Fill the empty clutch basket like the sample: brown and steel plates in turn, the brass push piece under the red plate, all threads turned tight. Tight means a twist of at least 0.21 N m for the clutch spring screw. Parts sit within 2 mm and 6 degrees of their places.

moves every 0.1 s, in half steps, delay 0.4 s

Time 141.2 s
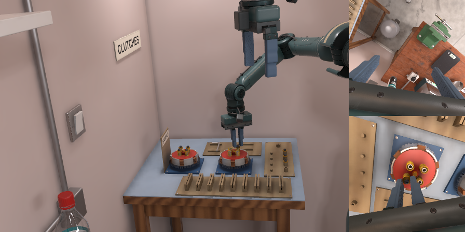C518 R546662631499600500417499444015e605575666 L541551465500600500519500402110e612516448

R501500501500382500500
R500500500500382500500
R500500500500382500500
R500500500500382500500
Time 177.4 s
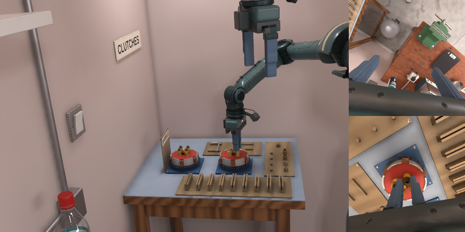C518 R544662624499600500488499401015e602580664 L541551465500600500518500402110e612516448

R499500501500382500500
R500500500500382500500
R500500500500384500500e497492500
R500500500500382500500
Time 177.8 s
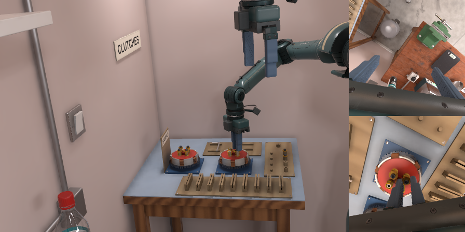C518 R544662624499600500570500428015e602580664 L541551465500600500518500402110e612516448

R499500501500382500500
R501500501500382500500
R500500500501382501500
R500500500501382501500
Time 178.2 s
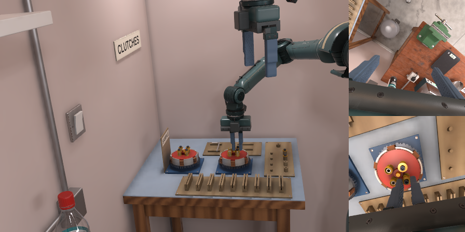C518 R544662624499600500600501498015e602579664 L541551465500600500518500402110e612516448

R500500500500382500500
R500500500500382500500
R500502500500380500500
R500502500500398500484e497494500
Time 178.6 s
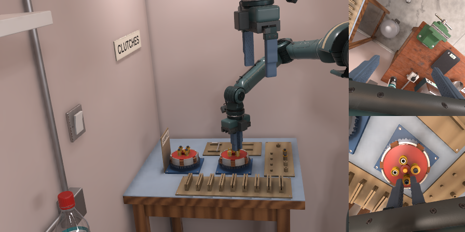C518 R544663624498600500556501583015e602580664 L541551465500600500519500402110e612516448

R500500500500482500500
R500500500500570500500
R500500500500610500500
R500500500500618500500
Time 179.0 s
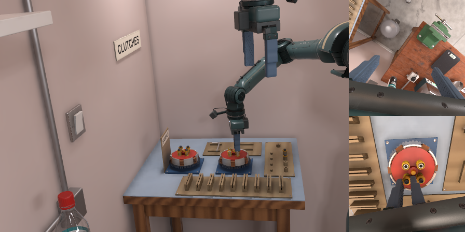C518 R544663624498600500485500599009e602579664 L541551465500600500519500402110e612516448

R500500500500618500500
R500500500500618500500
R500500500500620500500
R500500500500618500500e501496501
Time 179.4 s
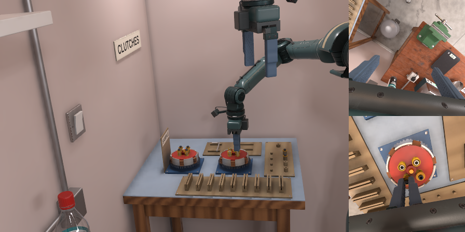C518 R544663624498600500551501586008e602580664 L541551465500600500519500402110e612516448

R500500500500618500500
R500500500500618500500
R500500500500620500500
R500500500500620500500
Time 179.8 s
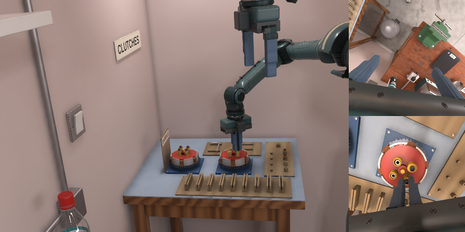C518 R544663624499600500599501515008e602580664 L541551465500600500518500402110e612516448

R500500500500620500500
R500500500500618500500e497494500
R500500500500616500500
R500500500500618500500
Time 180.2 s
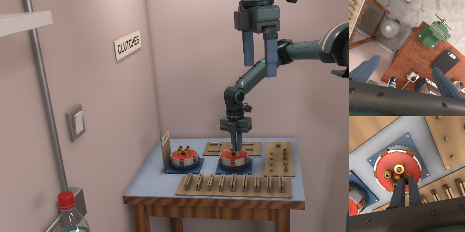C518 R544663624499600500573501432008e602581664 L541551465500600500518500402110e612516448

R500500500500620500500
R500500500500618500500
R500500500500618500500
R500500500500616500500
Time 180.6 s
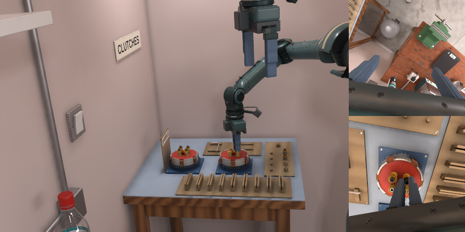C518 R544663624499600500493499400008e602580664 L541551465500600500519500402110e612516448

R500500500500618500500
R500500500500618500500
R500500500500620500500e501496501
R500500500500600500510
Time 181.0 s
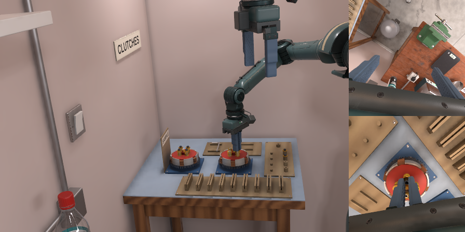C518 R544663624499600499413499451008e602581664 L541551465500600500519500402110e612516448

R500500500500520500507
R500498500500432500500
R500498500500390500500
R501500499500382500500
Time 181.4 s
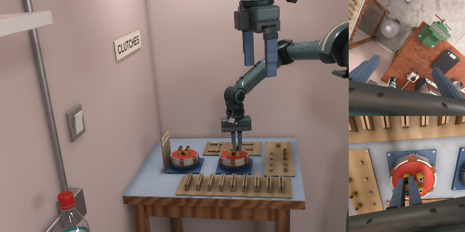C518 R544663624498600499403499524017e602581664 L541551465500600500518500402110e612516448

R500500500500382500500
R500500500500382500500
R500500500500382500500e497494500
R500500500500382500500
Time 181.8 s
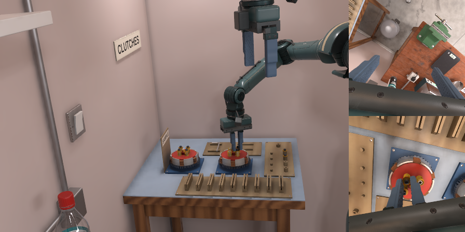C518 R544663624499600499415498447015e602581664 L541551465500600500519500402110e612516448

R500498500500382500500
R500500500500382500500
R500500500500380500500
R500500500500380500500
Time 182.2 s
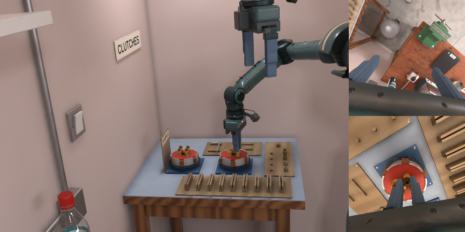C518 R544663624499600499487499401015e602580664 L541551465500600500519500402110e612516448

R500500500500382500500
R500500500500384500500e497494500
R500500500500382500500
R500500500500382500500
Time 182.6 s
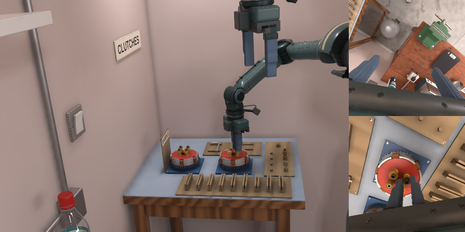C518 R544663624499600500570500428015e602580664 L541551465500600500519500402110e612516448

R500500500500382500500
R500500500500382500500
R500500500500382500500
R500500500500382500500
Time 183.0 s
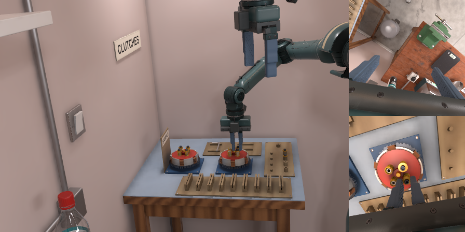C518 R544663624499600500600501508015e602580664 L541551465500600500519500402110e612516448

R500500500499380501500e501494501
R500500500499382501500
R500502500500382500500
R500502500500390500500
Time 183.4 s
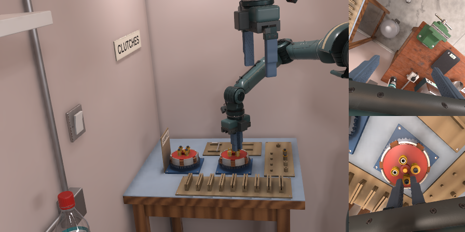C518 R544663624499600500556501583015e602580664 L541551465500600500519500402110e612516449

R500502500500432500500
hold
R500500500500496500500
hold
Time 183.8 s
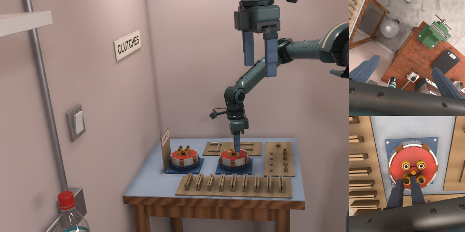C518 R544663624498600499478500598015e602579664 L541551465500600500519500402110e612516448

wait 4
R499500499
hold
hold
hold
R500500500500550500484
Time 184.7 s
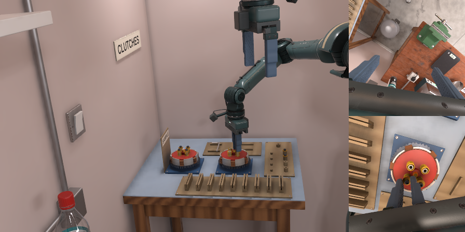C518 R544663624499600500473500596015e602580664 L541551465500600500519500402110e612516448

R500500500500600500500
R500500500500618500500e496496498
R501500499500616500500
R501500499500618500500
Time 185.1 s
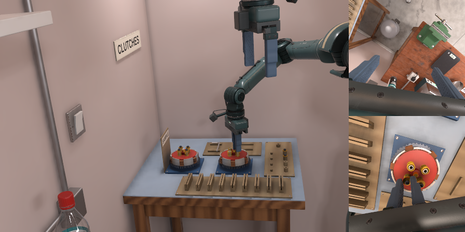C518 R544663624498600500487500599010e602580664 L541551465500600500519500402110e612516448

R501500499500618500500
R501500499500618500500
R501500499500618500500
R500500497499618499500
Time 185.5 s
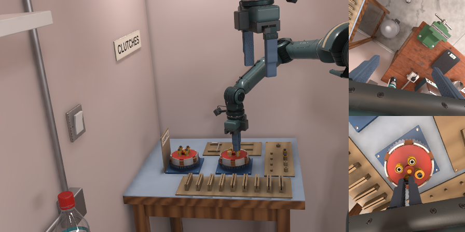C518 R544663624498600500577501564008e601579664 L541551465500600500518499402110e612516448

R500500497497618500500
R500500497499618501500e501496501
R499500499500618500500
R499500499500618500500
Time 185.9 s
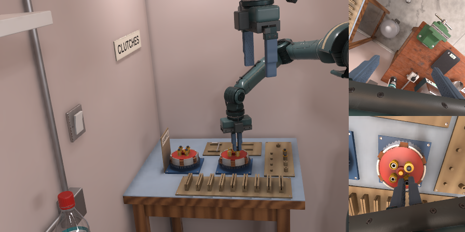C518 R544663624499600500598501481008e602580664 L541551465500600500518500402110e612516448

R499500499500618500500
R499500499499620501500
R499500499499618501500
R497500500500618500500
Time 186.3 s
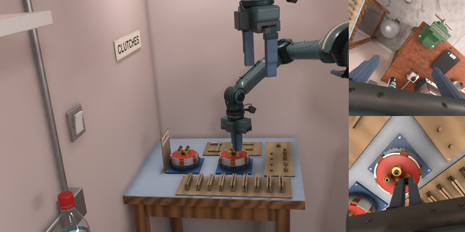C518 R545663624499600500557501418008e602580664 L541551465500600500519500402110e612516448

R497500500500620500500e496496498
R499500501499618501500
R499500501499618501500
R499500501500618500500
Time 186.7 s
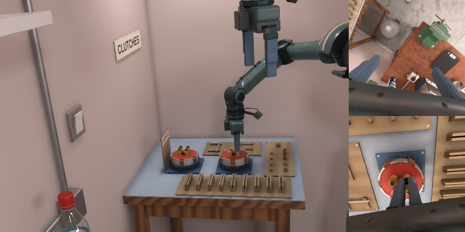C518 R545663624499600500461499408008e602581664 L541551465500600500519500402110e612516448

R499500501500618500500
R499500501500618500500
R499500501501602499510
R500498503501518499508
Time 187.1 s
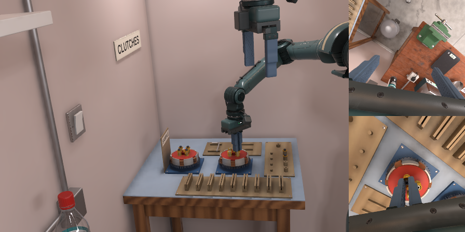C518 R544663624499600499408498462008e602581664 L541551465500600500519500402110e612516448

R501498501500432500500
R501498499500390500500
R501500499500382500500e497494500
R500500500500382500500
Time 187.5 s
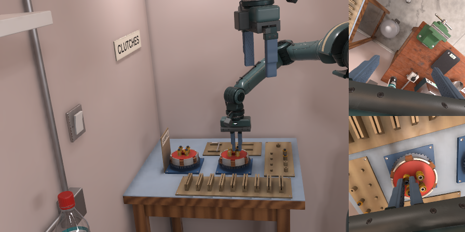C518 R544663624499600499401499510016e602581664 L541551465500600500519500402110e612516448

R500500500500382500500
R500500500500384500500
R500500500500382500500
R500500500500380500500
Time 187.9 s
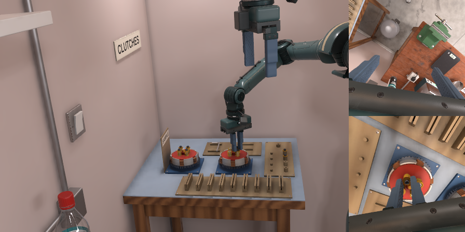C518 R544663624499600500422499438016e602580664 L541551465500600500519500402110e612516448

R500500500500382500500
R500500500500382500500e497494500
R500500500500382500500
R500500500500382500500
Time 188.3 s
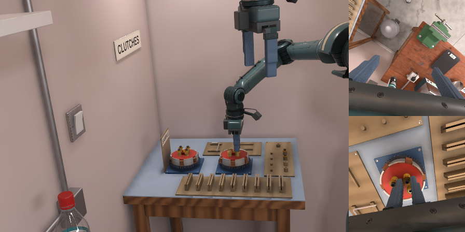C518 R544663624499600500510500400016e602581664 L541551465500600500519500402110e612516448

R500500500500382500500
R500500500500382500500
R500500500500382500500
R500500500500380500500
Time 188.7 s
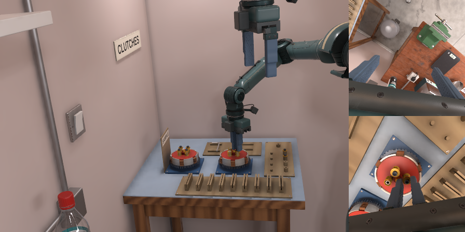C518 R544663624499600500577501436016e602580664 L541551465500600500519500402110e612516448

R500500500500382500500e497492500
R500500500500382500500
R500500500500382500500
R500500500500382500500
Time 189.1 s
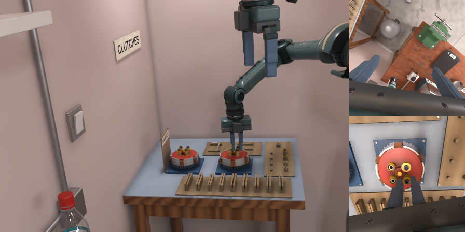C518 R544663624499600500598501520016e602580664 L541551465500600500519500402110e612516448

R500500500500382500500
R500502500500382500500
R500502500499398501484
R499500501499482501500
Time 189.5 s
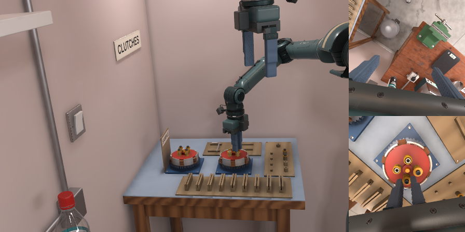C518 R544663624499600500536501593016e601579664 L541551465500600500519500402110e612516448

R500500500500570500500
R500500500500610500500
R500500500500618500500e496496498
R500500500500618500500
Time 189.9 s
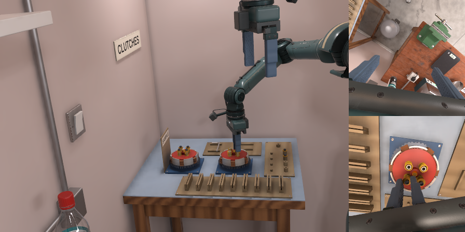C518 R544663624498600499491501600009e602580664 L541551465500600500519500402110e612516448

R500500500500618500500
R500500500500618500500
R500500500500618500500
R500502500500618500500
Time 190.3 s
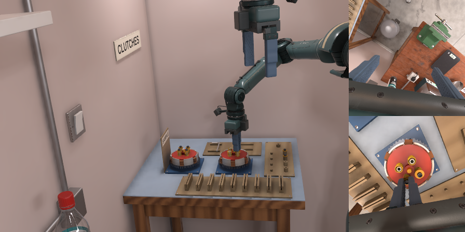C518 R544663624498600500576502565008e602579664 L541551465500600500519500402110e612516448

R500502500500620500500
R500502500499618499500
R500502500499616499500e496496498
R500502500500618500500
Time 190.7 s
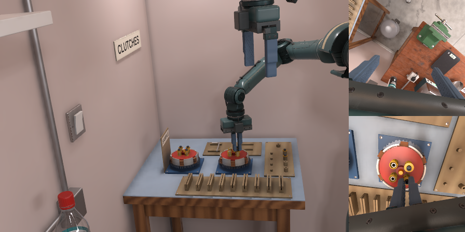C518 R544663624498600500600502492008e602580664 L541551465500600500519500402110e612516448

R500502500500618500500
R500502500500620500500
R500502500500618500500
R500502500500616500500
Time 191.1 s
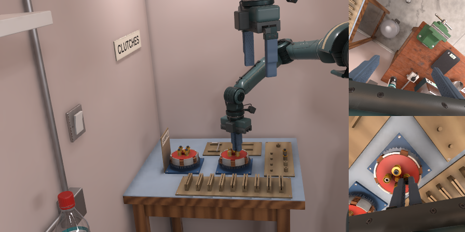C518 R544663624499600500547500412008e602580664 L541551465500600500518500402110e612516448

R500502500500618500500
R500502500500618500500
R500502500500620500500
R500502500500618500500e501498501
